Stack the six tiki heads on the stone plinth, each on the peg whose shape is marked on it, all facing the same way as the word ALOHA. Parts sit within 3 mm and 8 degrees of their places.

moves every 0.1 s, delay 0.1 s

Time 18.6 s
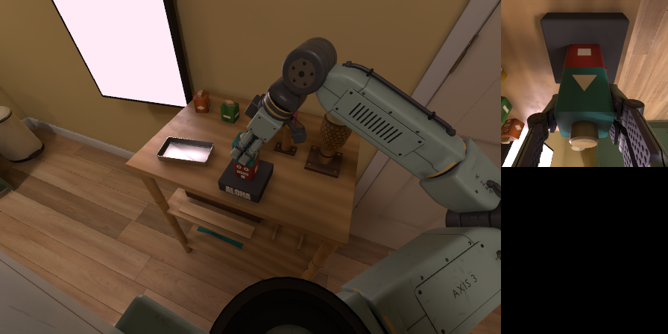C549 R495593347458589518461500408049e587573285

R500501500500499500513
hold
R500501500500500500500
R500500500
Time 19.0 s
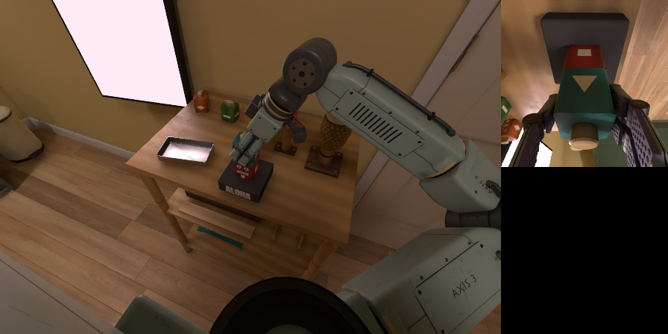C549 R495593347457589518462500407061e587573285

R501498500500500500519
R503492499500498499500
R506485498499495497500
R509476498498487492500e492477512
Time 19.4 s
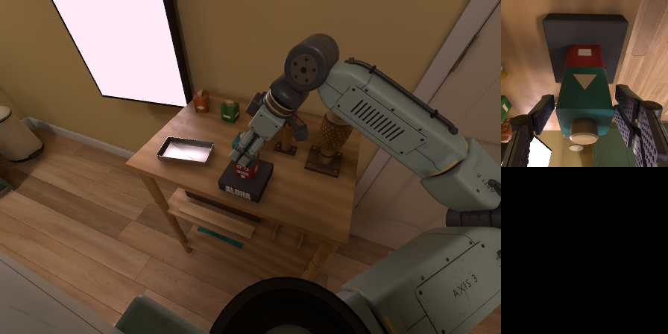C549 R496591346458589517464501407077e587573285

R510469500497479488500e485467521
R508468508497474485500e476463531
R506471517498473483500e470455531
R505478526500472483500e467454528
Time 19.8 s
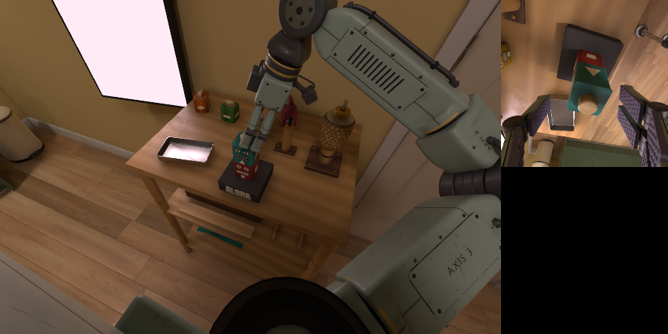C549 R499579348472596503494501400082e581561293

R504486531502472483500e466466528
R504499534504472483500e468481528
R503509535505473484500e473492525
R503517533507473484500e480498519
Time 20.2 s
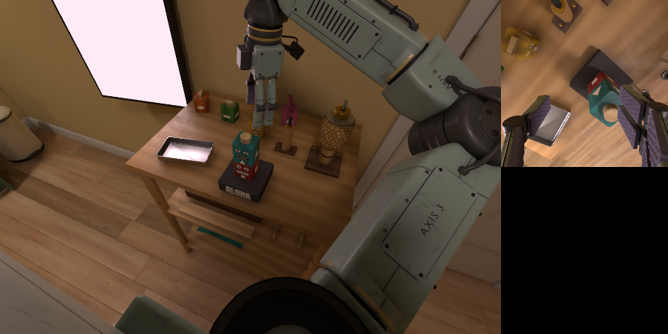C549 R501575361496600498535500406082e568547305

R502522531509472485500e486502514
R501525528511473486500e494505508
R500527527512473487500e499508505
R499528526514472488500e504511501
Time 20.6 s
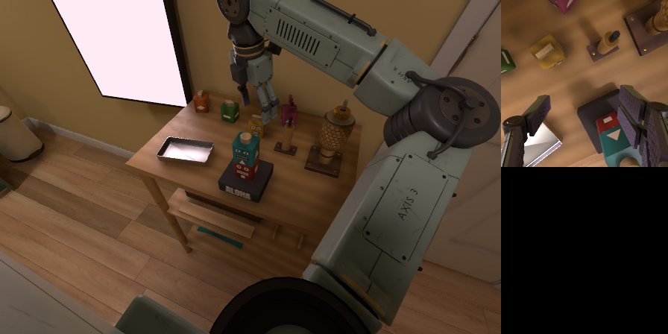C549 R502584374515598514569500428082e561548311

R499528525514472490500e509513497
R499528525515472492500e513517495
R498525523514475494500e515517493
R498520519511481496500
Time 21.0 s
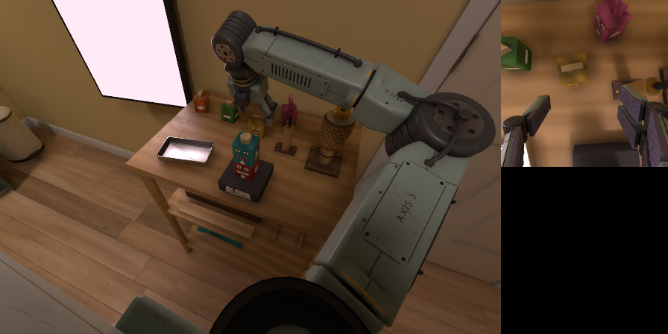C549 R501596385517590539592500461082e564553311

R500513513508488498500
R500507507504493499500
hold
R500500501501500500500
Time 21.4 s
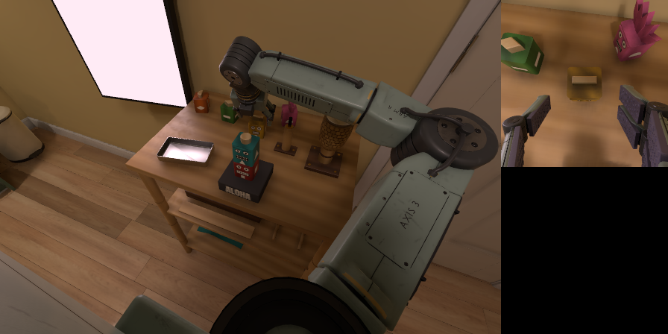C549 R501601390513586549597499476082e568558309

hold
hold
R502512507
R504524514
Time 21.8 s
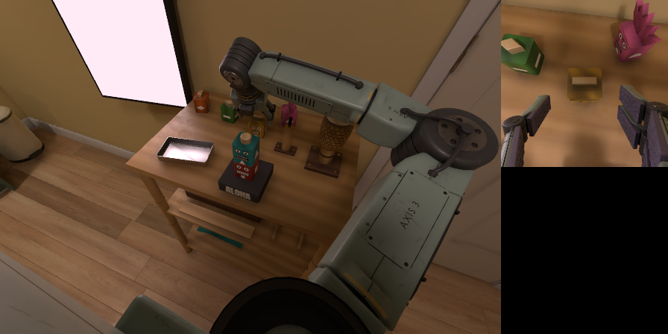C549 R501601390513586550597500476082e568558309

R505532518
R505533518500500500492
R504527515
R503518511e498507503
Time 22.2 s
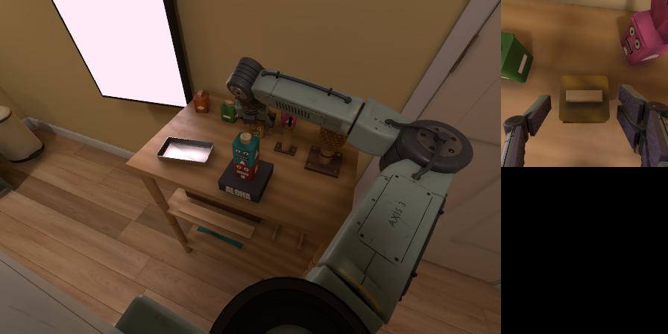C549 R503614398513586550597500475078e567565312

R501509506
hold
hold
R500500499500500500460
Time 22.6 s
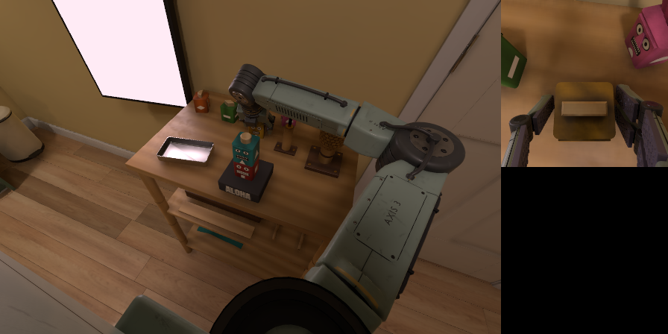C549 R504618400513586550597500476074e566567313

R500500500500500500460
R500500500500500500460
R500500500500500500460
R500500500500500500460
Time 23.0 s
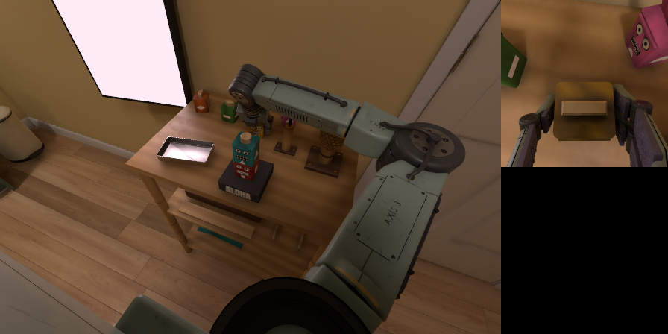C549 R504618400513586550597500476057e566567313

R500500500500500500460
R500500500500500500490
R500500500500500500490
R500498500500500500490
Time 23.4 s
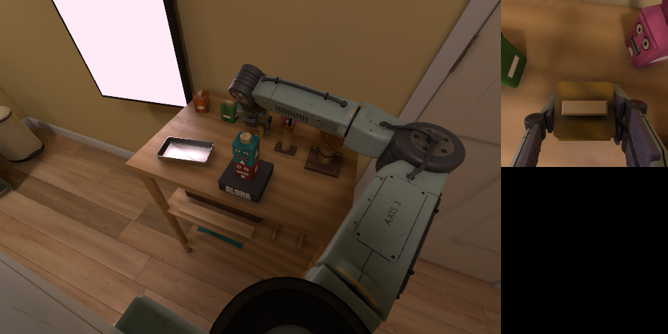C549 R504618400513586550597500476053e566567313

R500492499
R499484496
R498472489500502500500
R497462481500503500500
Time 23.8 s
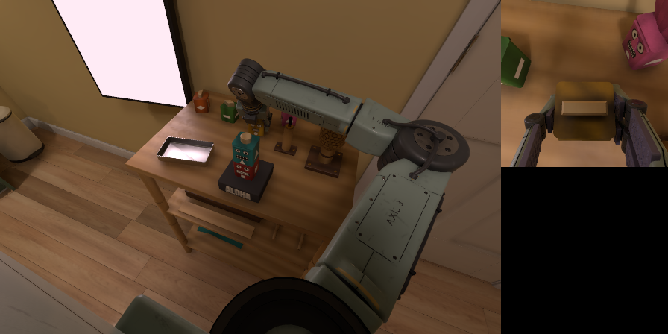C549 R503613398513586550597500475053e566565312

R496457474500503500500e503476491
R495457469500504500500e503473489
R494458465499504500500e502473489
R494461465499504500500e501476489
